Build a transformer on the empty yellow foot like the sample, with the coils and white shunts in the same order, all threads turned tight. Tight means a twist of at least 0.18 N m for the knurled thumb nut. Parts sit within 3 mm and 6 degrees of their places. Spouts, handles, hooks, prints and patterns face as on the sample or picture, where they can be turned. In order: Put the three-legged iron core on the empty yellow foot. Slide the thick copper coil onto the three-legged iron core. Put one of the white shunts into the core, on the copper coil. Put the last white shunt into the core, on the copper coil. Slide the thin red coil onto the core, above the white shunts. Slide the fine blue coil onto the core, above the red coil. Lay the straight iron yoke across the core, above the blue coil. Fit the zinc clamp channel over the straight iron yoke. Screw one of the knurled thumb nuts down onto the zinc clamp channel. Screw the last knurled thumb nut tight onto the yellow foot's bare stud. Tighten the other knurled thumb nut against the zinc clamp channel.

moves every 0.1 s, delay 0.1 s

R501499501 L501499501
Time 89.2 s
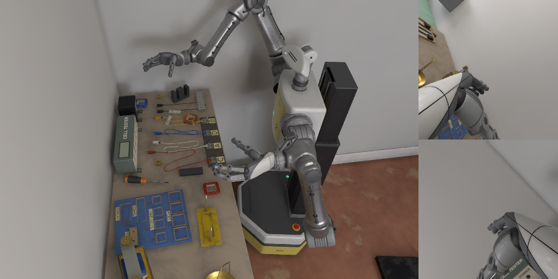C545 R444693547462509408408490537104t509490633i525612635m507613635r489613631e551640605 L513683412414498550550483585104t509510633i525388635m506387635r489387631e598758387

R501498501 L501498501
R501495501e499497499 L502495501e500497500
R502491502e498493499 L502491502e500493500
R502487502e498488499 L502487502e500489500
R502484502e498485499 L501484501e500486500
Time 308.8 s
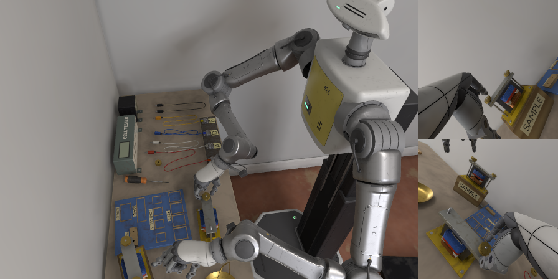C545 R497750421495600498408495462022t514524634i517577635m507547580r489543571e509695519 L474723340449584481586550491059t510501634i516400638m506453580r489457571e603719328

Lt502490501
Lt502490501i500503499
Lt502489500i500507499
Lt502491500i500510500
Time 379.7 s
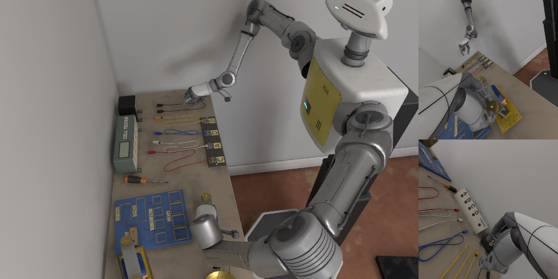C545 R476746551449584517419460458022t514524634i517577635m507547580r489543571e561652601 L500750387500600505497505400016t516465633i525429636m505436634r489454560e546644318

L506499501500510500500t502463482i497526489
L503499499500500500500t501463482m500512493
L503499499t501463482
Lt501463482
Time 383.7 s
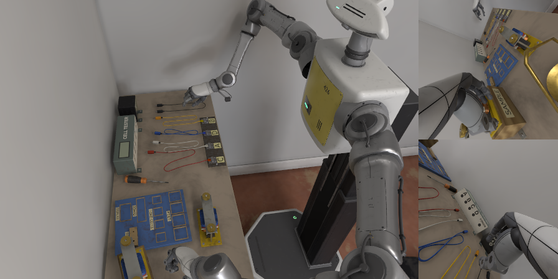C545 R476746551449584517419459458022t514524634i517577635m507547580r489543571e561652601 L474736340450584481536500407041t514478634i526420635m507420635r489457571e577648302

hold
L501500500
hold
hold
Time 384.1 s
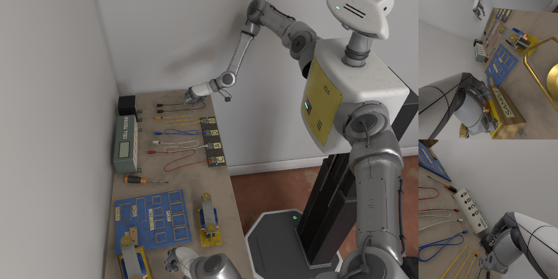C545 R476746551449584517419459458022t514524634i517577635m507547580r489543571e561652601 L474736340450584481536500407041t514478634i526420635m507420635r489457571e577649302

hold
hold
hold
hold
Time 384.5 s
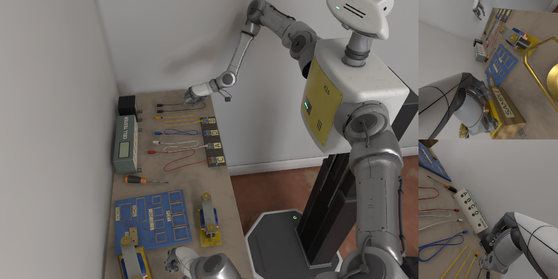C545 R476746551449584517419459458022t514524634i517577635m507547580r489543571e561652601 L474736340450584481536500407041t514478634i526420635m507420635r489457571e577649302

done
